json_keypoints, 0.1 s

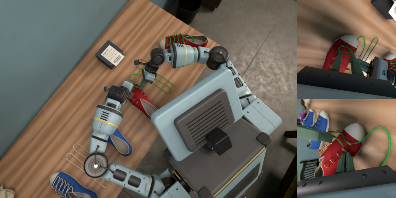R 555 24 51, -21 71 -68, 68 -39 -62, 3. L 570 91 89, 10 -33 -94, 37 -87 34, 27. Base. Camera 321 182 1175, 14 -13 -98, -64 -77 1
{"right": {"points": [580.1, -61.2, 131.6, 547.1, 28.1, 57.7, 562.5, 19.2, 43.5]}, "left": {"points": [558.0, 129.7, 202.0, 579.0, 70.3, 97.2, 561.9, 110.7, 81.3]}, "base": [0.0, 0.0, 0.000]}

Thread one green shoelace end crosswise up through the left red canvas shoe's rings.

{"right": {"points": [580.2, -61.4, 131.6, 548.1, 27.3, 56.8, 561.6, 19.4, 44.3]}, "left": {"points": [566.0, 153.2, 197.0, 574.5, 83.7, 96.6, 561.3, 126.3, 77.7]}, "base": [-0.1, -0.2, 0.000]}
